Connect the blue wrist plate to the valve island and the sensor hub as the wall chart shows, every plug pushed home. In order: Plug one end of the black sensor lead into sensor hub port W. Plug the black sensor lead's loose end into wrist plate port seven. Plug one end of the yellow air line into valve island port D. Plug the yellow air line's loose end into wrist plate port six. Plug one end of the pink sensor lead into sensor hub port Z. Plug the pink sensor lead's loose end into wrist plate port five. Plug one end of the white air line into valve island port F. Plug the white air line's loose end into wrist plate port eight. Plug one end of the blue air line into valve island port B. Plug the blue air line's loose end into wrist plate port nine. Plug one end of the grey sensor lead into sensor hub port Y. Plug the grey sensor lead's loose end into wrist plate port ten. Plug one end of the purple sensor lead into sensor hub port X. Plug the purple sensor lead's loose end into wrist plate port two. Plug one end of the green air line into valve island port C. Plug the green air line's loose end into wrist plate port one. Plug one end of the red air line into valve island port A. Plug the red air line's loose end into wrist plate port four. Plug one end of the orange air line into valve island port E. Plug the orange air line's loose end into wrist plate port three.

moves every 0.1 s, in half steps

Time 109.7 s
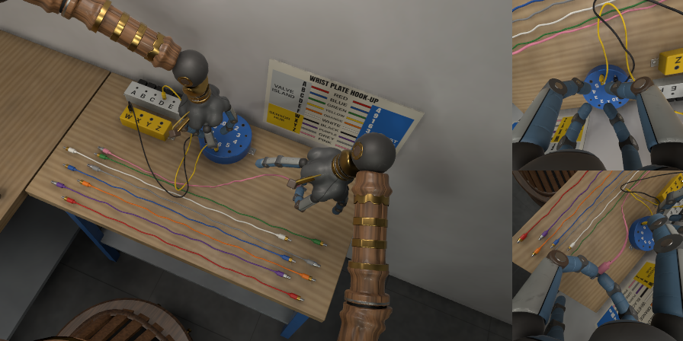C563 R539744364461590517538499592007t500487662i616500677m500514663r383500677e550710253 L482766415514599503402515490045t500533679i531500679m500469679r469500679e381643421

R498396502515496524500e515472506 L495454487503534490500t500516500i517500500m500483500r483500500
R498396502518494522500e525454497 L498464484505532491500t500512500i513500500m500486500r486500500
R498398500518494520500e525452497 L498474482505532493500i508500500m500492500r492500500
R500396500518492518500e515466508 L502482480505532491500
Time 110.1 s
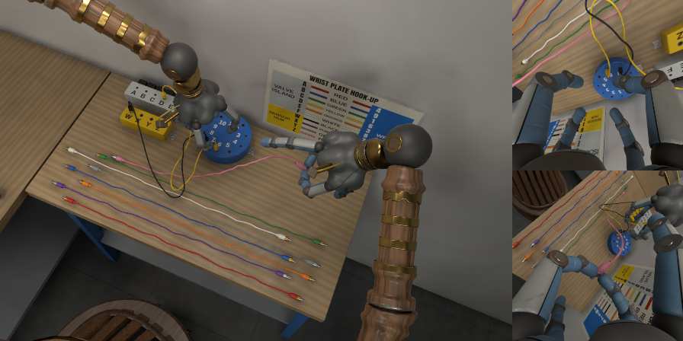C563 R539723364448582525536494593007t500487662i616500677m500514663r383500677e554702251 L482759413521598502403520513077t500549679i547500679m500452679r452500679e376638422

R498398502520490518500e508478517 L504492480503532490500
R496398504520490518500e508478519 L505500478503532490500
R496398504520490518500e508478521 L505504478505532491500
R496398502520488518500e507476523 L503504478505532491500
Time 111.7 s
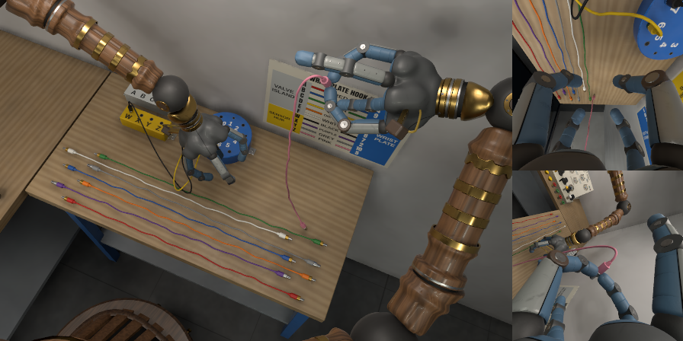C563 R538648366414535537522460589007t500487662i616500677m500514663r383500677e559685265 L492767386541589483468532589080t500550679i550500679m500450679r450500679e375653423

L507532455
L504522470
L500512482
hold
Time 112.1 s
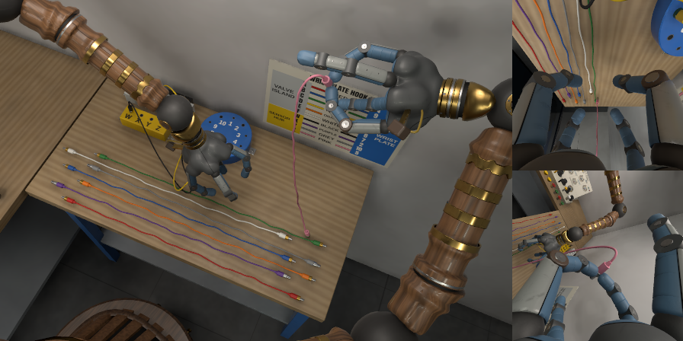C563 R538648366414534537522460589007t500487662i616500677m500514663r383500677e559685265 L494773378541589482470532590080t500550679i550500679m500450679r450500679e379658423

hold
hold
hold
hold
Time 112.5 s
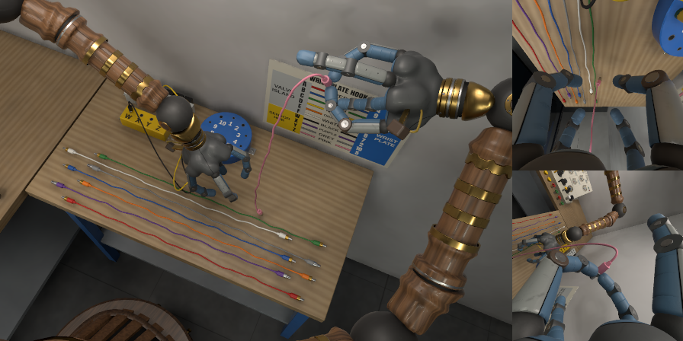C563 R538648366414534537523460589007t500487662i616500677m500514663r383500677e559685265 L493773378542589482470532590080t500550679i550500679m500450679r450500679e379658423

L496498498
hold
hold
hold
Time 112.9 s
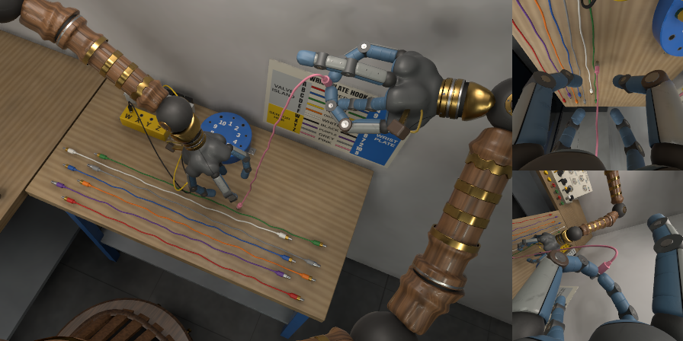C563 R538648366414534537523460589007t500487662i616500677m500514663r383500677e559685265 L493773378542589482470532590080t500550679i550500679m500450679r450500679e379658423

hold
hold
hold
hold
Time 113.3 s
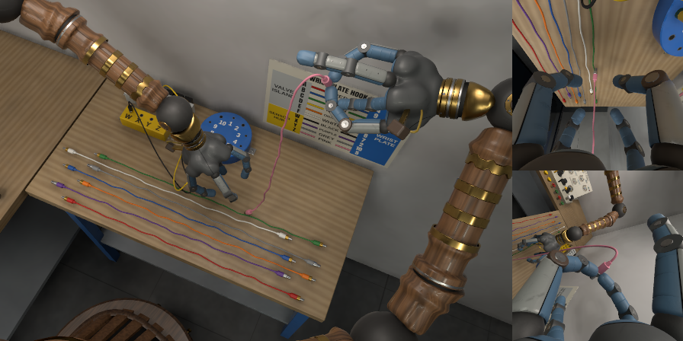C563 R538648366414534537523460589007t500487662i616500677m500514663r383500677e559685265 L493773378542589482470532590080t500550679i550500679m500450679r450500679e379658423

hold
hold
hold
hold
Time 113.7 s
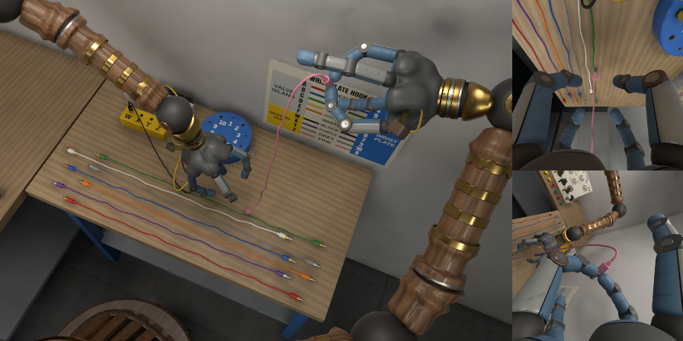C563 R538648366414534537523460589007t500487662i616500677m500514663r383500677e559685265 L493773378542589482470532590080t500550679i550500679m500450679r450500679e379658423

hold
hold
hold
hold
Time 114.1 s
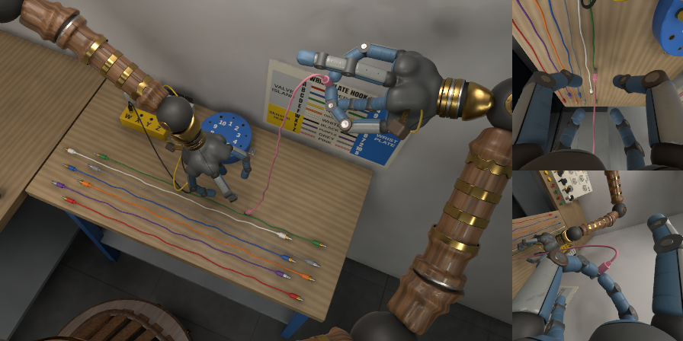C563 R538648366414534537523460589007t500487662i616500677m500514663r383500677e559685265 L493773378541589482470532590080t500550679i550500679m500450679r450500679e379658423

hold
L505524493505500507500t500497500i497500500m500503500r503500500e539506491
L512552485512500514500t500491500i491500500m500509500r509500500e575512481
L519574478520500520500t500488500i488500500m500512500r512500500
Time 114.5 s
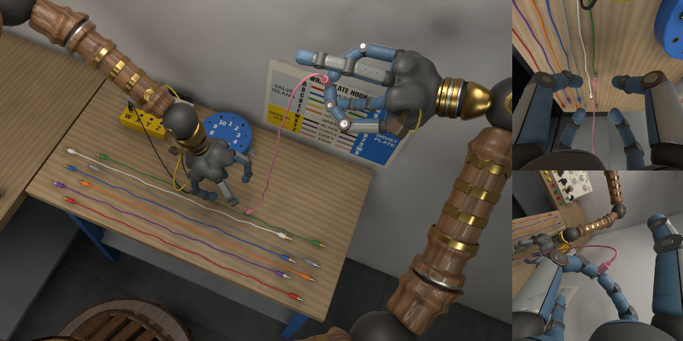C563 R538648366414534537522460589007t500487662i616500677m500514663r383500677e559685265 L495779377537592486468527591073t500546679i546500679m500454679r454500679e386659421

L527584473521498525500t500488500i488500500m500512500r512500500
L546576467518498520500t500498500i498500500m500502500r502500500
L561560465512498514500t500496499i493500498m500507498r507500498e608542440
R492496499 L551540474507500507500t500498500i497500500m500503500r503500500e583532449
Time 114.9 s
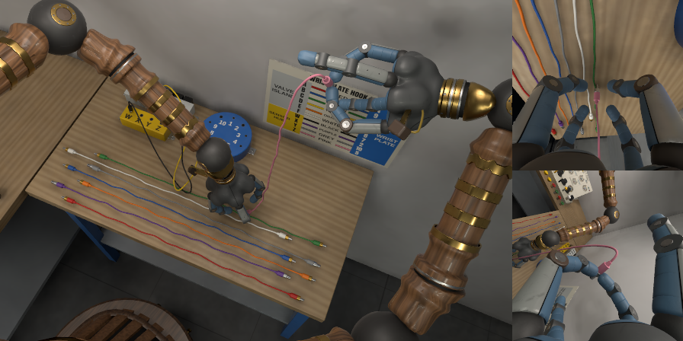C563 R538648366414534537523460589007t500487662i616500677m500514663r383500677e559685265 L505796371522597498465510593054t500537679i537500679m500463679r463500679e410668410

L532524484t500492500i492500500m500508500r508500500
L511516495502500498500t500489501i490500501m500511501r510500501
L498512502t500497499i495500498m500506498r505500498
L496506502t500491496i485500494m500515494r515500494
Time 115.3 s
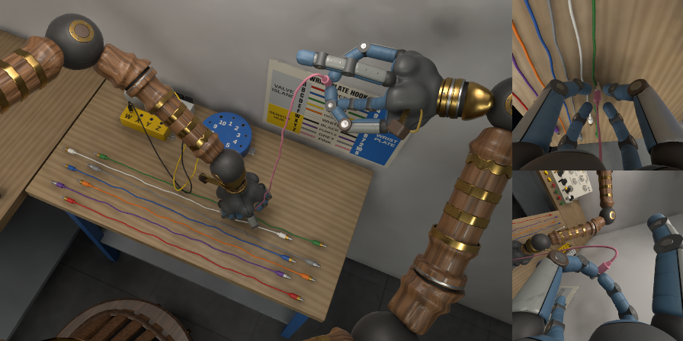C563 R538648366414534537522460589007t500487662i616500677m500514663r383500677e559685265 L509801369521598499465509593034t500527679i527500679m500473679r473500679e416672406

Lt500497500i496500500m500503500r504500500
Lt500496499i497500499m500504499r503500499
L498498498t500503502i505500503m500496503r495500503
Lt500498501i499500502m500501502r501500502
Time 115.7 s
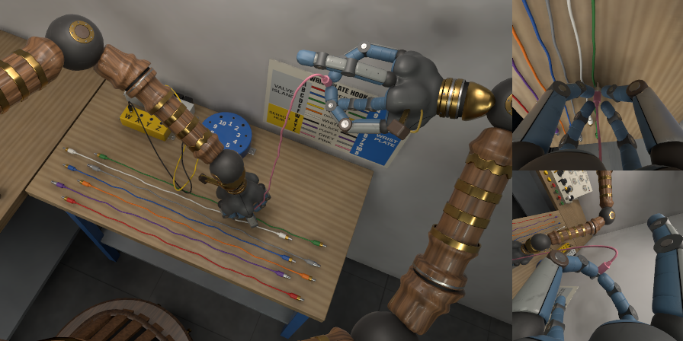C563 R538648366414534537523460589007t500487662i616500677m500514663r383500677e559685265 L509801369522598499465508593025t500523677i522500677m500478677r478500677e416672406

Li499500502r501500502
Lt500496500i496500500m500504500r504500500
Lt500495500i495500500m500506500r505500500
Li495500500r505500500
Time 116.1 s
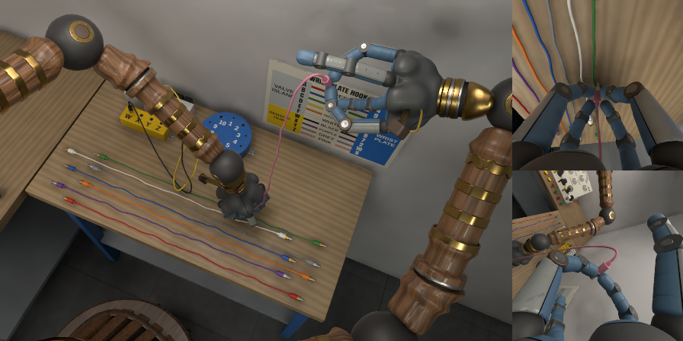C563 R538648366414534537523460589007t500487662i616500677m500514663r383500677e559685265 L509801369522598499465509593019t500520679i520500679m500481679r480500679e416672406

Lt500496500i495500500m500505500r505500500
Lt500495500i495500500m500506500r506500500
Lt500501500i497500500m500506499r506500500
Lt500497498i495500497m500506496r505500497
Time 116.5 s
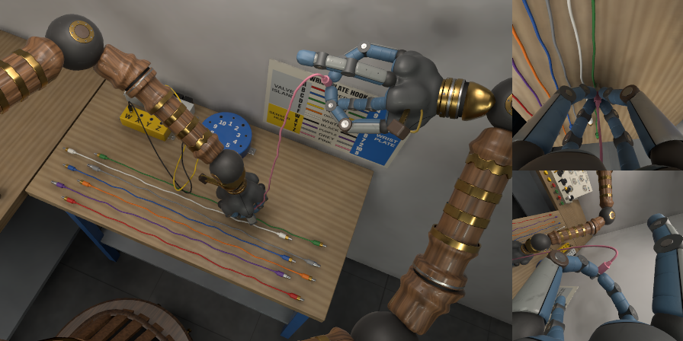C563 R538648366414534537523460589007t500487662i616500677m500514663r383500677e559685265 L509801369522598499465508593013t500517680i517500680m500485681r484500680e416672406

Lt500491495i487500492m500514491r513500492
Lt500485492i479500487m500519487r519499487
Lt500485491i478500486m500520487r520499486
Lm500519488r519499487
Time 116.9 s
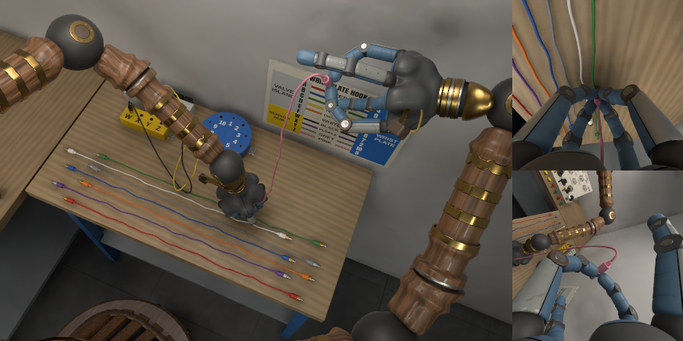C563 R538648366414534537523460589007t500487662i616500677m500514663r383500677e559685265 L509801369522598499465509593008t500515678i515500678m500488678r487500678e416672406

Lr518500488
hold
hold
L496494500
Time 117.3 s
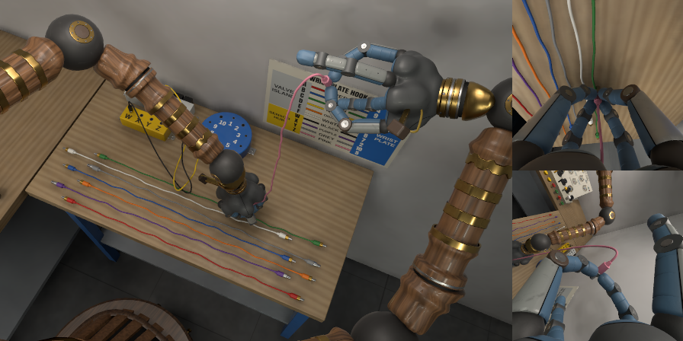C563 R538648366414534537523460589007t500487662i616500677m500514663r383500677e559685265 L509801369522598499465509593008t500515678i515500678m500488678r487500677e416672406

L487474505
L477450509
L466428512e471448525
L458416517e462438528
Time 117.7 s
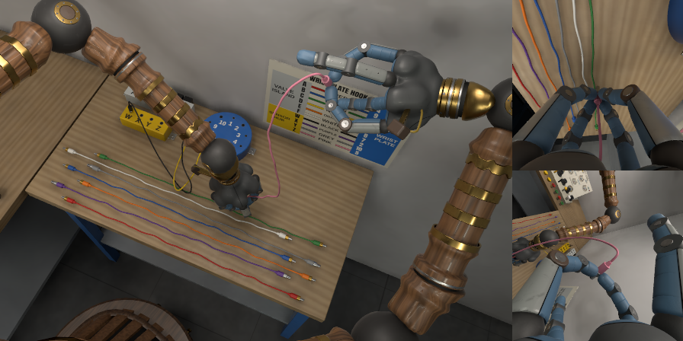C563 R538648366414534537523460589007t500487662i616500677m500514663r383500677e559685265 L505791371522598500465508593008t500515678i515500678m500488678r487500677e411664410

L451412524e450438530
R494502499e501496506 L446420532e444438530
R486524500498502502500 L441432543498500502500i479502486m500518489r518500489e438446527
R478550499495506505500 L437444553e430454526
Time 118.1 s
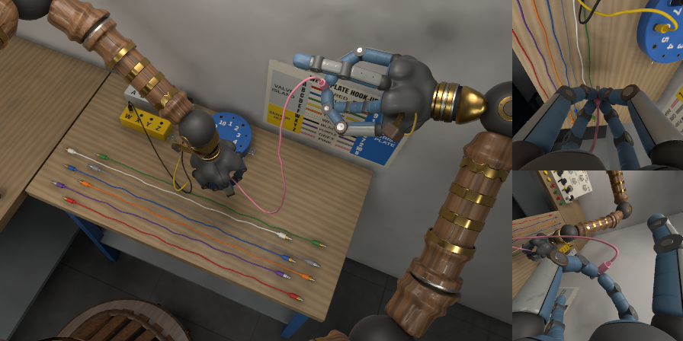C563 R536652367414533538524461589007t500487662i616500677m500514663r383500677e558687264 L492772380522598499465509593008t500515678i515500678m500488678r487500678e397650417

R470574500495510507500 L434458563498500502500e423464525
R464590500495510507500 L430472568496500502500e419476523
R462596500495510509500 L429482572e421486519
R462596502493512509500 L431490576e424488515
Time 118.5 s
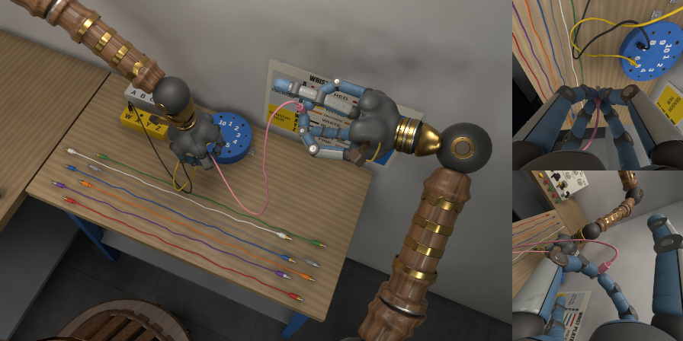C563 R530670367415530543533466588007t500487662i616500677m500514663r383500677e552705257 L479767393522598498465510593008t500515678i515500678m500488678r487500678e379642422

R462596502493512509500 L429494576498500502500e422494513
R462596500493510509500 L431492574e426500509
R462596500493510507500 L433492575498500500500e429498506
R462596502493510507500 L431494574498500500500e427502503
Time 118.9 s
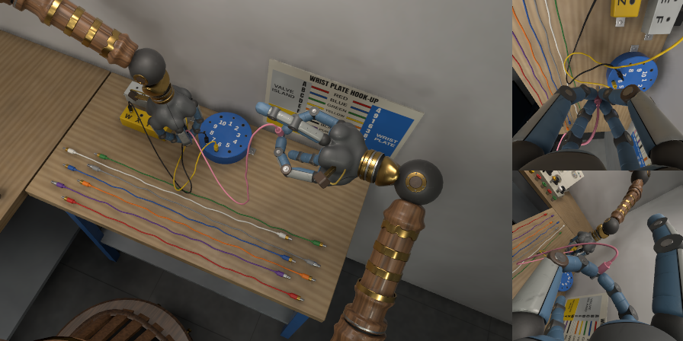C563 R521694368417526550544474586007t500487662i616500677m500514663r383500677e541723250 L462765412522598496465512593008t500515678i515500678m500488678r487500678e361640424

R462596500493510509500 L431496574498500500500e429508502
R462596500493510509500 L433502575498500502500t501485491m499517490e440508499
R462596502493512507500 L435514573498500502500e446524500
R464596500493512507500 L439528571e452538500
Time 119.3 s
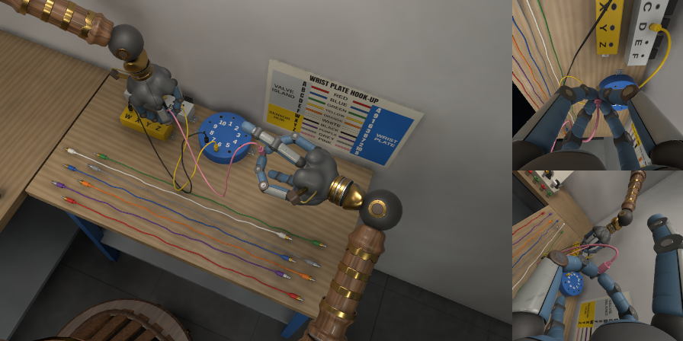C563 R513716369420522556553482583007t500487662i616500677m500514663r383500677e526739245 L447767429521598494465513593008t500515678i514500678m500488678r487500678e345642424

R464596500493510507500 L448548564498498500500e468548500
R464598500493510509500 L459566554496498500500e486564502
R464596500493510509500e418550494 L473564539e498560502
R464596500493510507500e420552497 L483556524500500502500e508548501
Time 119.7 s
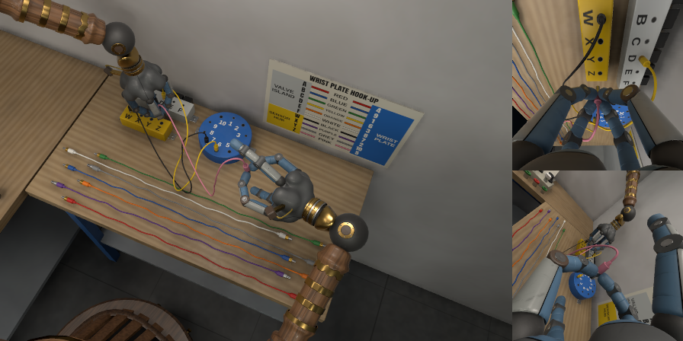C563 R505739369423519561561490579007t500487662i616500677m500514663r383500677e506752242 L439781440521597491464516592008t500515678i514500678m500488678r487500678e340653424

R464596500491512507500e420548499 L493542511e512538501
R466590498491510507500e419532503 L497522506e510522501
R470580496493508505500e431524506 L498510500e508514501
R476562497496506504500e449516506 Lt501485490i479503486m500517490e506506501
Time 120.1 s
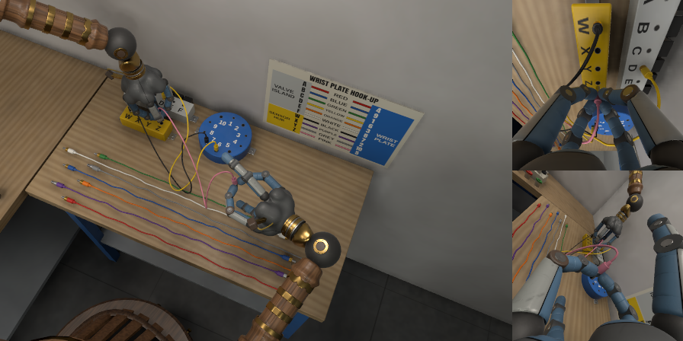C563 R498758370427517567567497574007t500487662i616500677m500514663r383500677e486761242 L439786442521597492464515592008t500515678i514500678m500488678r487500678e340658424

R482542498496504504500e469510504 L500498498
R488526499
R496512498498502500500
hold
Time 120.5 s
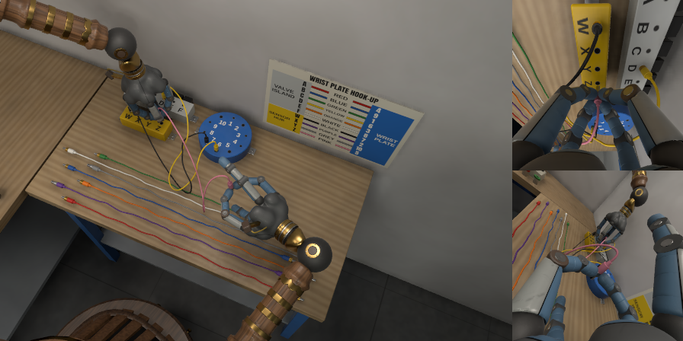C563 R496763370429517568569500573007t500487662i616500677m500514663r383500677e479763243 L439786442521598492464515592008t500515678i514501678m500488678r487500678e341658424

hold
hold
R498500498
hold
L502498496t501484491r517501490
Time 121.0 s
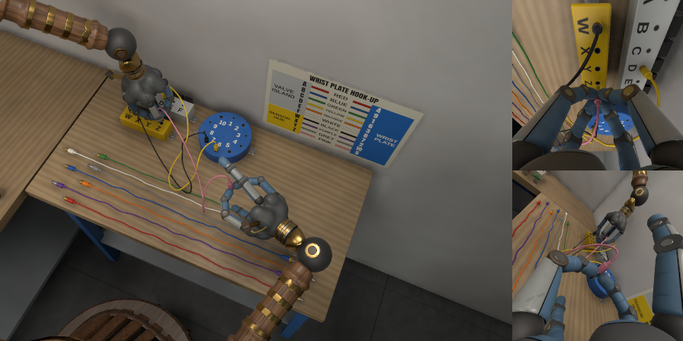C563 R496763370428517568569500573007t500487662i616500677m500514663r383500677e479763243 L439786442521598492464515592008t500515678i514501678m500488678r487500678e341658424

hold
hold
hold
hold
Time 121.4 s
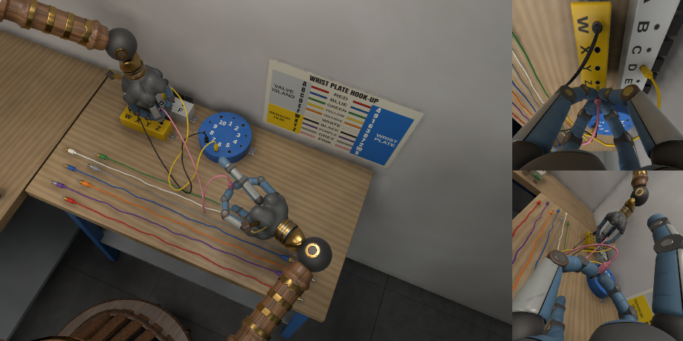C563 R496763370428517568569500573007t500487662i616500677m500514663r383500677e479763243 L439786442521598492464515592008t500515678i514501678m500488678r487501678e341658424

hold
hold
L498510498500500498500t501484490i478504486m500516491
L498520498
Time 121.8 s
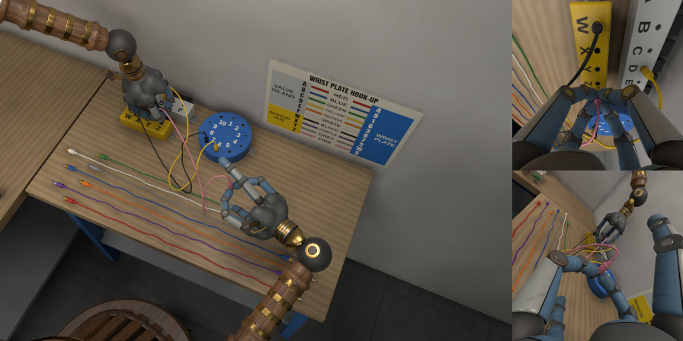C563 R496763370428517568569500573007t500487662i616500677m500514663r383500677e479763243 L439788442521597492464516592008t500515678i514501678m500488678r487501678e341659424

Rt500509493i499500500m500485489r501500500 L500520496500500498500
L503512494t500486492i479499487m500520487r520499487
L503508494e514504502
L502506496e516504502
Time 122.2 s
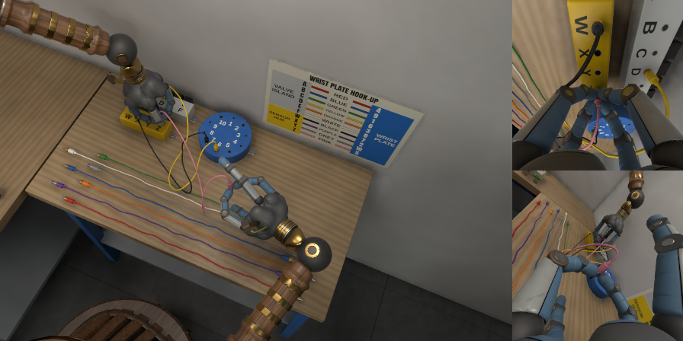C563 R496763370428518568569500573007t500487662i615500677m500514663r384500677e479763243 L439791442522597492464516592008t500515678i514500678m500488678r487500678e341662424

R500498496 L502506496e510512501
Re512496499 L500506496
L500506496
hold
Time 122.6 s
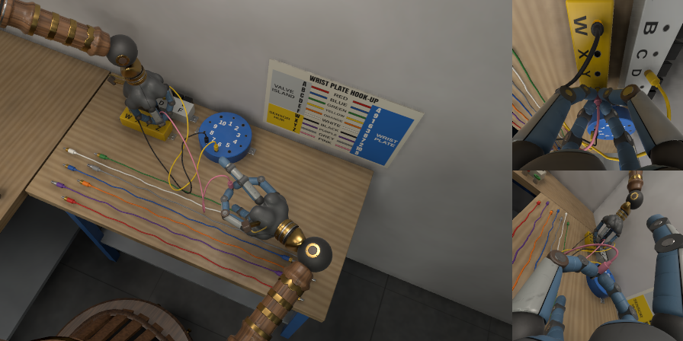C563 R496763370429518568569500573007t500487662i615500677m500514663r384500677e480763243 L439792442522597492465516592008t500515678i514500678m500488678r487500678e342662424

hold
hold
hold
L500508496
L500514496
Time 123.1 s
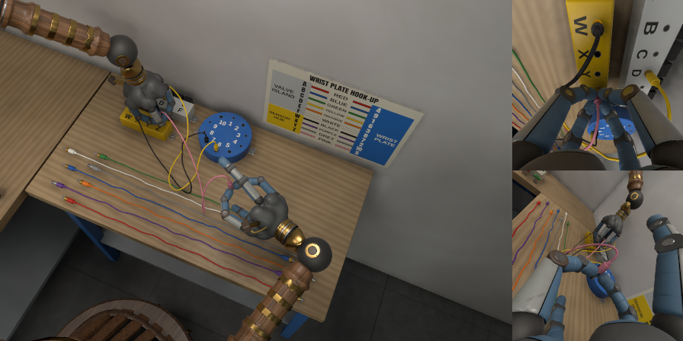C563 R496763370429517568569500573007t500487662i615500677m500514663r384500677e479763243 L439792442522597492465516592008t500515678i514500678m500488678r487500677e342662424

L500518496
L500520496
L502520496
hold
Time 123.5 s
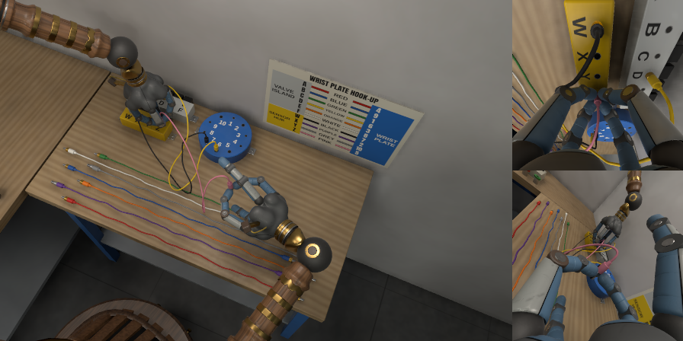C563 R496763370428517568569500573007t500487662i615500677m500514663r384500677e480763243 L439793442522597492465515592008t500515678i514499678m500487678r487500677e342664424

L503512494
L503508494
L503506494
hold
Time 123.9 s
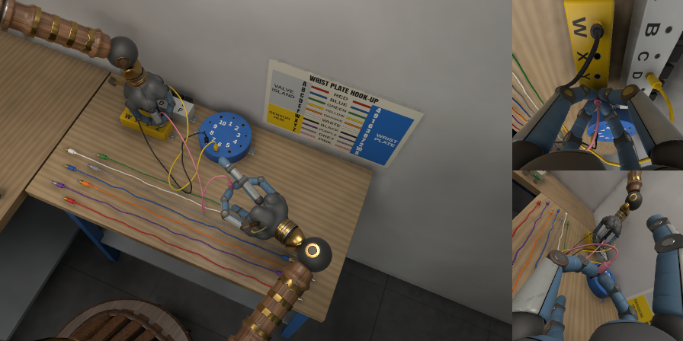C563 R496763370428517568569500573007t500487662i615500677m500514663r384500677e480763243 L439793442522597492464516592008t500515678i514499678m500487678r487500677e342664424

hold
L503502494i480501488m500520488r519500489
L503500494t500492495i486500491m500513492r513500492
L503500494t500500499i498500498m500501498r501500498
Lt500506501i506500501m500492501r493500501
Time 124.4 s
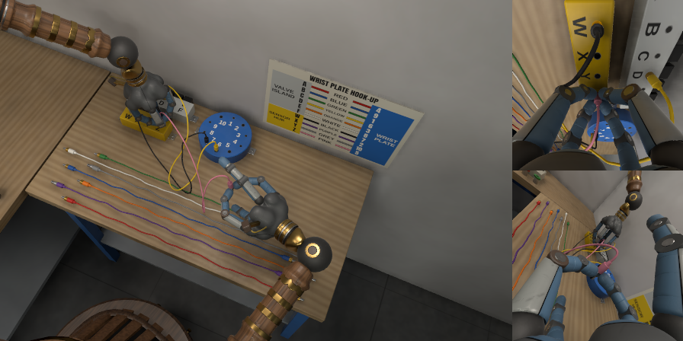C563 R496763370429518568569500573007t500487662i615500677m500514663r384500677e480763243 L439793442522597492465516592011t500516678i516500678m500486677r486500677e342664424

Lt500506501i507500501m500491502r491500502
L500496496t500506501i507500501m500491502r491500502
L498484500t500502501i503500501m500496501r496500501
L494470499i501500500m500499500
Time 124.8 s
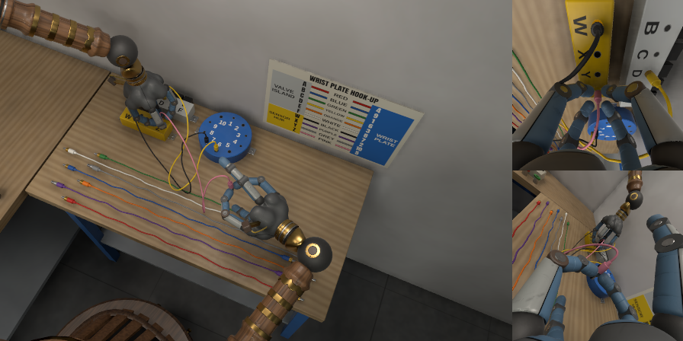C563 R496763370429517568569500573007t500487662i615500677m500514663r384500677e479763243 L439791442522597492465516592025t500523679i522500679m500478679r477500679e341663424

L492456497500498500500t500499500r501500500e490474501
L491442493500496500500t500502500i502500500m500498500r498500500e490460501
Re510496499 L496424479498488502500t500508499i508500500m500492500r493500500e492444499
L502412462493478505500t500509500i509500500m500491500r491500500e498434498
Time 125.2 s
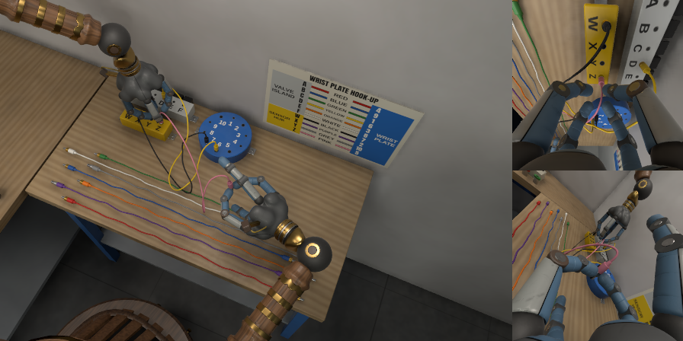C563 R496763370428517568569500573007t500487662i615500677m500514663r384500677e479763243 L438779440522597493460516590030t500525679i525500679m500475679r475500679e338652424

Re510498499 L508410451493474505500e502430496
L512412447493472505500t500503500e507428495
L518416446493470505500e515436496
L525428441491468507500e525446495
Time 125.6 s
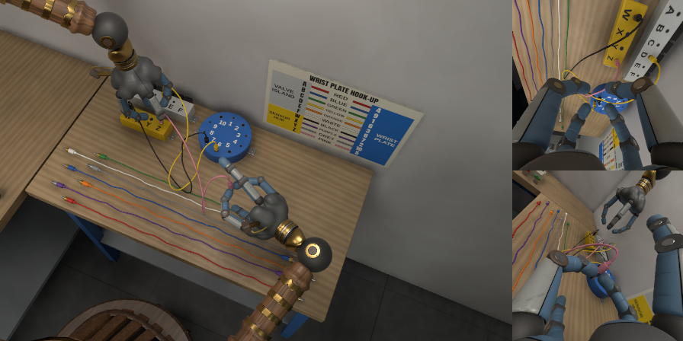C563 R496763370428517568569500573007t500487662i615500677m500514663r384500677e480763243 L441758427520598493438518576044t500532679i531500679m500469679r468500679e338635422

L533438441491468507500e541448495
L540454438491468505500e549460496
L548466437491466505500
L552476438491466507500
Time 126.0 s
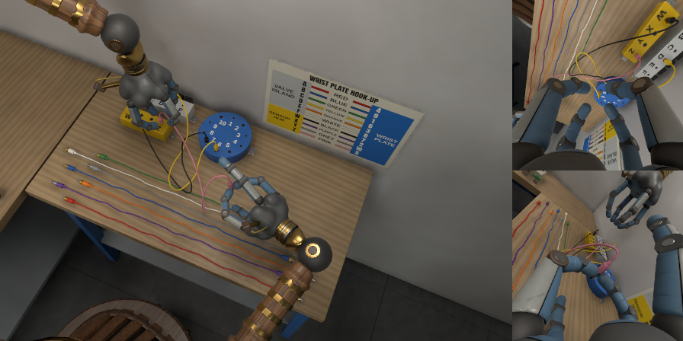C563 R496763370428517568569500573007t500487662i615500677m500514663r384500677e480763243 L450749414517598492419519556044t500532679i531500679m500469679r468500679e348624421

L552482438491468507500e552514506
L554486438493468505500e547524508
L553488440493468505500e562510501
L553486440493468505500e567496496
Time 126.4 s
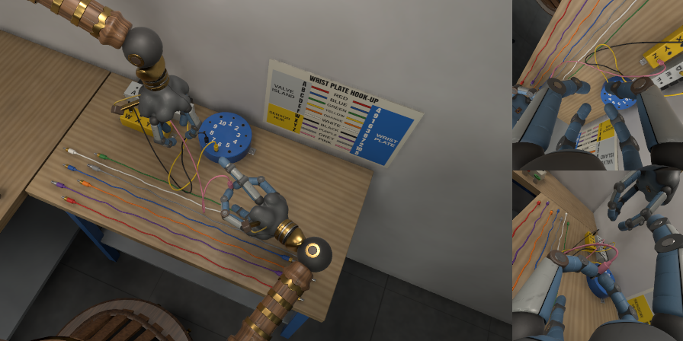C563 R496763370428517568569500573007t500487662i615500677m500514663r384500677e480763243 L462746401515598491407517532044t500532679i531500679m500469679r468500679e360625421

L556486438493466505500e571496492
L558486436493466505500e572496490
L562490433494470503500e578498487
L569494430494474503500e582506486
